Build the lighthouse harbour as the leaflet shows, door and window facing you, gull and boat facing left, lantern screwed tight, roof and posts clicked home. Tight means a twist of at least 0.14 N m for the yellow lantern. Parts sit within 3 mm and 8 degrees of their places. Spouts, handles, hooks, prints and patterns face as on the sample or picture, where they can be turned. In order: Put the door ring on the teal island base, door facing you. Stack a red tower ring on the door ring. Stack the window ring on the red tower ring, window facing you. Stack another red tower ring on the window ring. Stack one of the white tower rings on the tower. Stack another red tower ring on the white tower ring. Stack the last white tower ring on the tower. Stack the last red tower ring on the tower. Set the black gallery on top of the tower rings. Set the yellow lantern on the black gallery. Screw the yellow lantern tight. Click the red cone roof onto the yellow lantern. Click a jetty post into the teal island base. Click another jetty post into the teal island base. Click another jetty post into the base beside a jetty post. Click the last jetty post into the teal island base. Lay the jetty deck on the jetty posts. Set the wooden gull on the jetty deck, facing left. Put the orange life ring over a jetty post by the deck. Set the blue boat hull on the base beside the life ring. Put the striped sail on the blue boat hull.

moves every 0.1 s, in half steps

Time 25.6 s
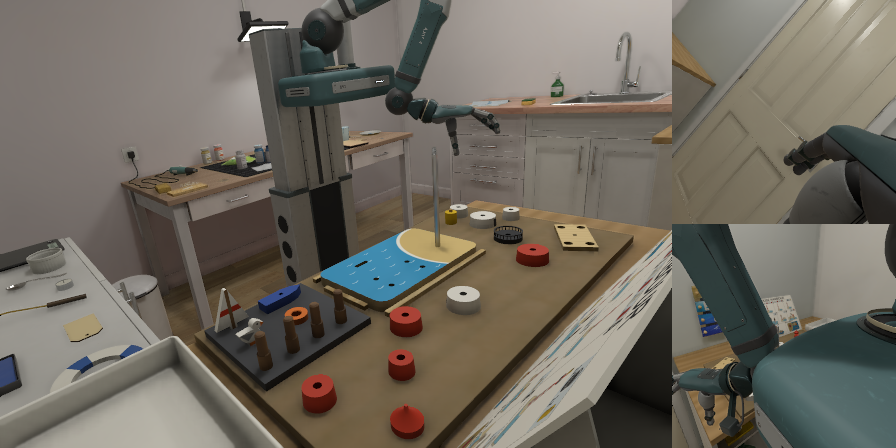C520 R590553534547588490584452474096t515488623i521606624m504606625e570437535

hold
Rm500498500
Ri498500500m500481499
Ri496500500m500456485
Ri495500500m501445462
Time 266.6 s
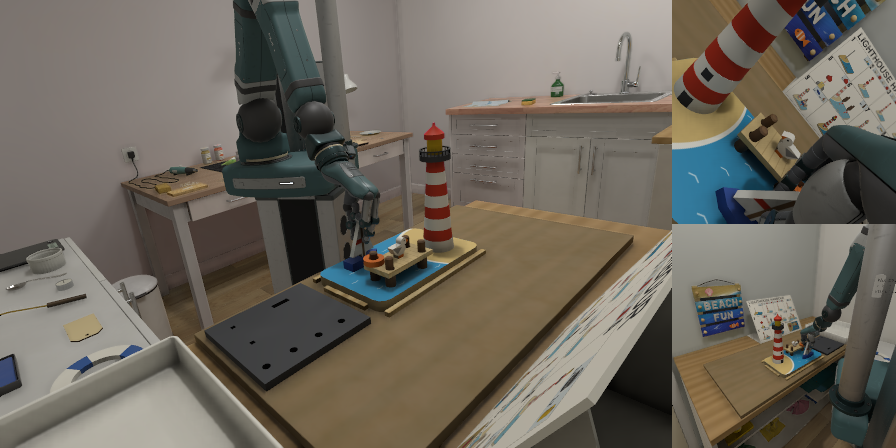C520 R503570427490599488564497423006t515532624i515561625m507544564e465443493

Rm500501506
Rm500500504
hold
Rm499500502
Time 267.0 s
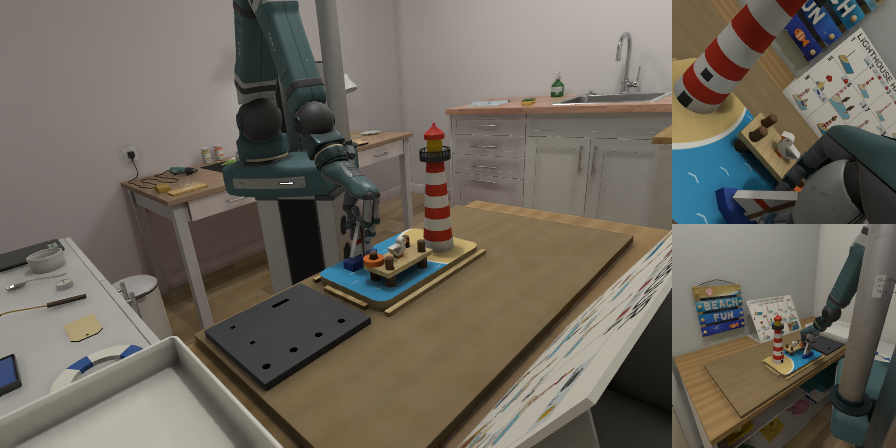C520 R503570427490599488564497423009t515530624i515564625m507543570e465443493

Rm499500502
Rm500500502
Rm500500503
hold
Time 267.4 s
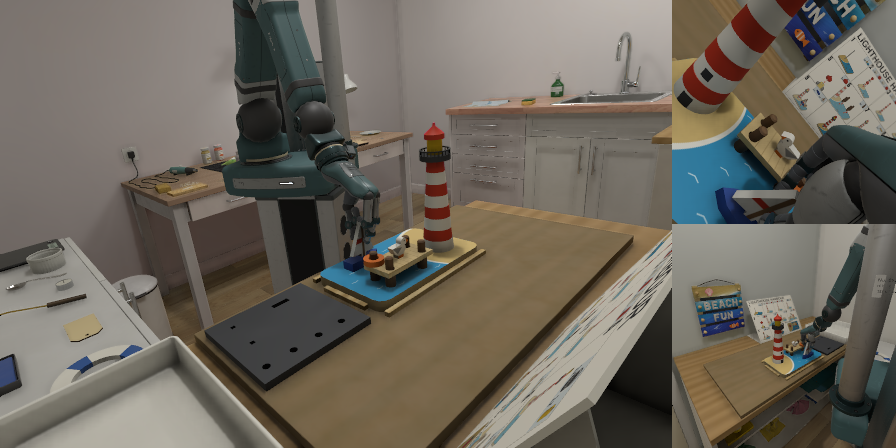C520 R503570427490599488564497423009t515530624i515564625m506543573e465443493

hold
hold
hold
R498474499
R498450499500502500500
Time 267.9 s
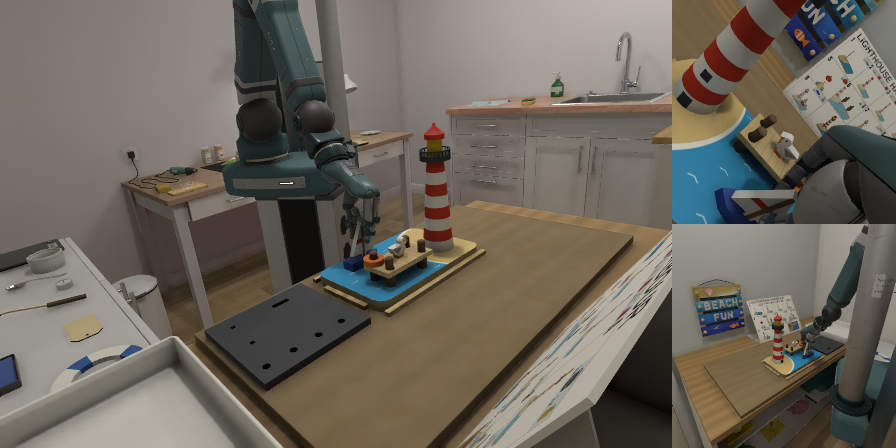C520 R503570427490599489564498423009t515530624i515564625m506543574e464442495

R491444500503508497500
R484450497507516494500t500494500i500506500
R478460490509524491500t500485500i500515500
R474470490510528487500t500486500
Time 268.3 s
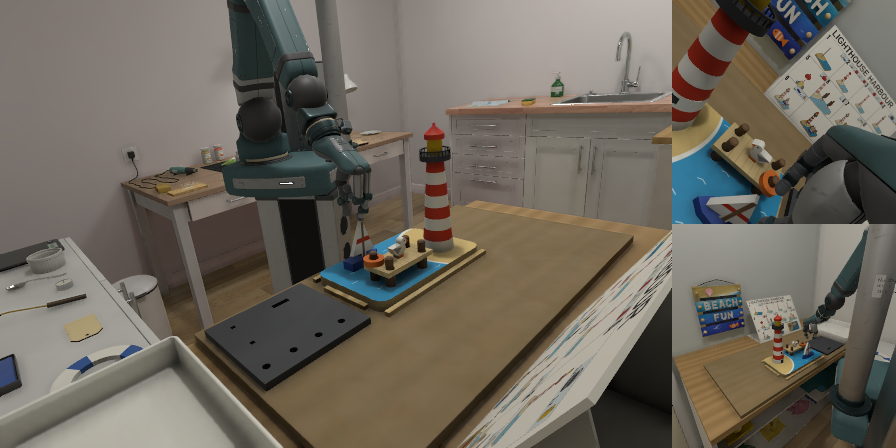C520 R501558427494600493555498417018t515524624i515570626m506543574e458439503

R469474490509530486500i500509500
R469474490509530486500
R469474490509530486500
R469476490507530485500
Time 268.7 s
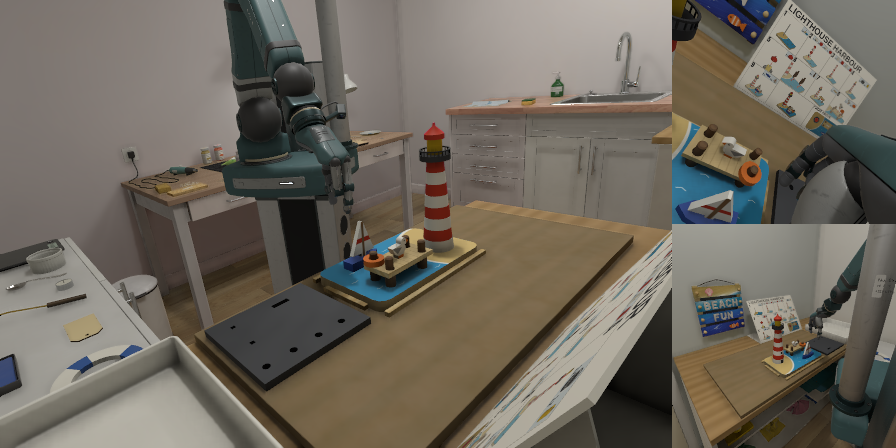C520 R495552425504600500535499406031t515515624i515579626m506543574e454437508

R468476492505530485500
R470476493505528485500
R475478493503524488500
R480486495502518490500
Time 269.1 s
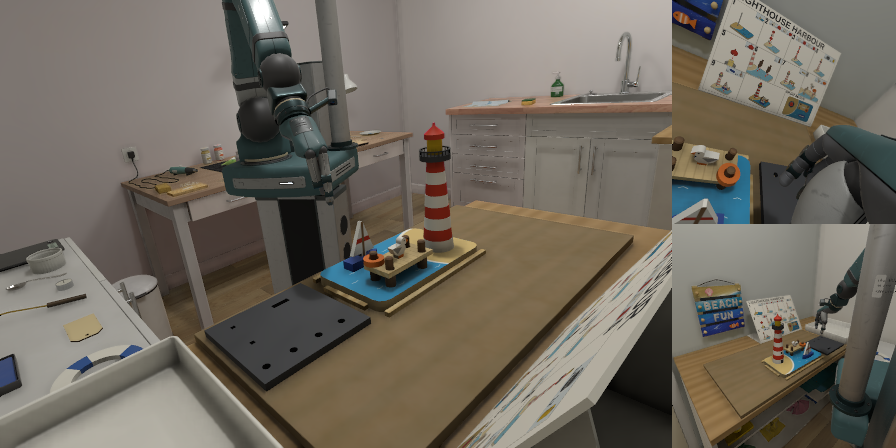C520 R490547424515599502515500401031t515515624i515579626m506543574e452437512

R488492497
hold
R498500499500500500500
hold
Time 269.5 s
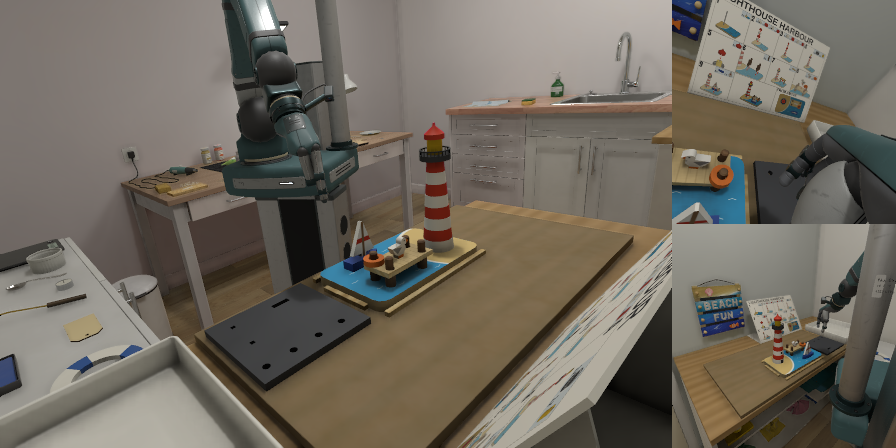C520 R488546423517598501510500401031t515515624i515579626m506543574e451436513

hold
hold
hold
hold
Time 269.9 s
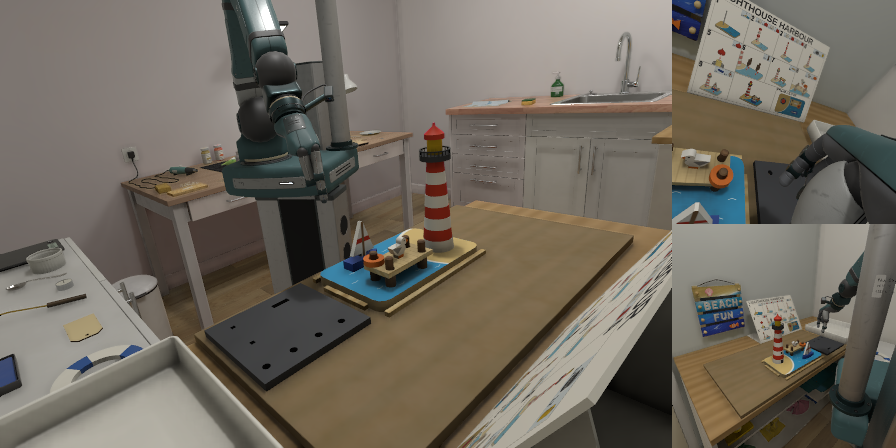C520 R488546423517598501510500401031t515515624i515579626m506543574e451436513

hold
hold
hold
hold
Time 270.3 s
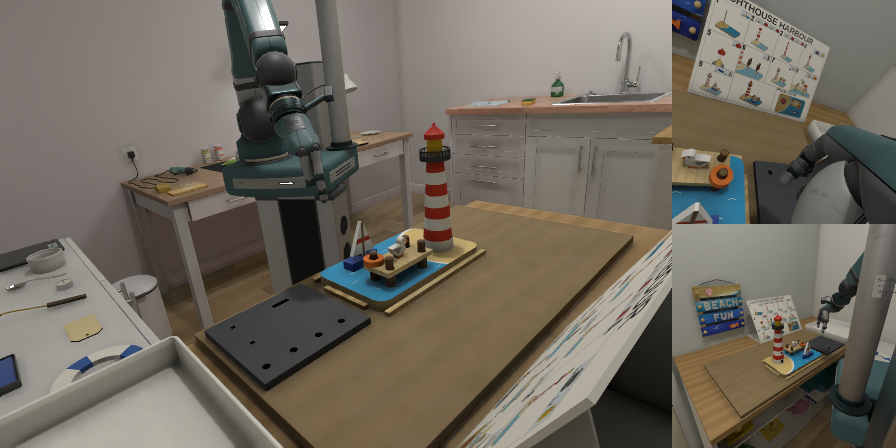C520 R488546423517598501510500401031t515515624i515579626m506543574e451436513

done
